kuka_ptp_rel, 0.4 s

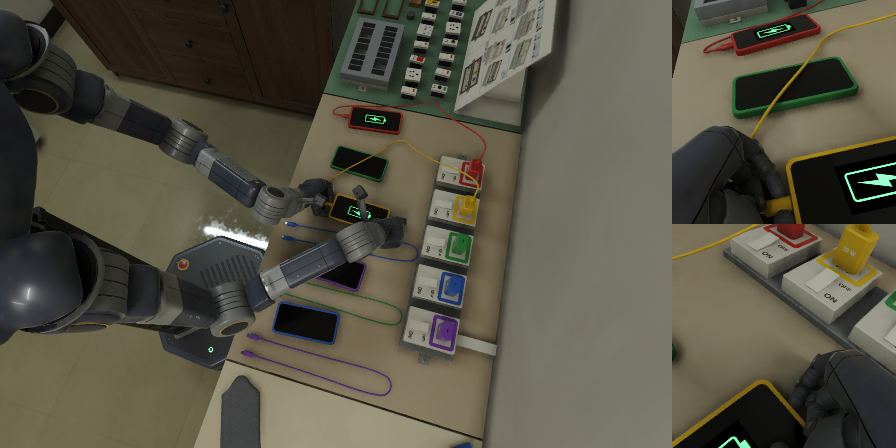R joints 17 27 -17 71 21 -63 23, 595 -173 1, -2 45 -89, 95 -26 -16, 18, tips 18 26 103, 16 74 107, 6 44 65, -10 41 58, -22 41 52. L joints -16 32 -50 70 -16 -87 127, 502 -69 -3, 32 -32 -89, -59 -80 7, 2, tips 16 -34 106, 18 -60 107, 6 -43 70, -10 -41 61, -21 -40 56. Torso joints 577. Base. Camera 373 -459 920, 12 34 -93, 90 -42 -4

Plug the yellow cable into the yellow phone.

R: PTP_REL {A1 0.18, A2 2.12, A3 0.41, A4 0.44, A5 0.41, A6 -2.47, A7 0.15}
R: GRIP(21.0)
R: SET_thumb({thumb_x -0.1, thumb_y 1.7, thumb_z 1.0})
R: SET_index({index_x 0.2, index_y -1.7, index_z 0.7})
R: SET_middle({middle_x 0.0, middle_y -0.1, middle_z 4.6})
R: SET_ring({ring_x 0.1, ring_y 0.0, ring_z 3.8})
R: SET_little({little_x 0.0, little_y -1.8, little_z 5.1})
L: PTP_REL {A1 0.83, A2 -0.77, A3 -0.25, A4 1.63, A5 -0.49, A6 -0.64, A7 -0.51}
L: GRIP(14.3)
L: SET_thumb({thumb_x 1.2, thumb_y 3.2, thumb_z 0.3})
L: SET_index({index_x -0.9, index_y -3.6, index_z -0.3})
L: SET_middle({middle_x 0.0, middle_y 0.8, middle_z 1.7})
L: SET_ring({ring_x 0.1, ring_y 0.1, ring_z 1.7})
